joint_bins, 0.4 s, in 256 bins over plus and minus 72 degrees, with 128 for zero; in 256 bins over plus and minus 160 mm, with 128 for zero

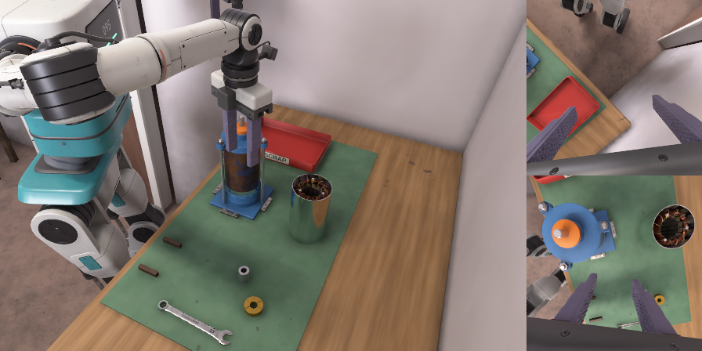R joints 119 43 -111 102 -70 86 12, 455 -211 243, 0 0 -100, 66 -75 0, 59. L joints 135 57 -116 112 -64 94 -100, 392 274 302, 0 0 -100, -50 87 0, 128. Torso joints 385. Base. Camera 484 -860 737, 2 76 -65, 100 -1 2

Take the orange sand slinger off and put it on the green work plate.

134 108 135 118 139 133 162 117 128 128 128 128 128 128 128 255 128 128 128 128
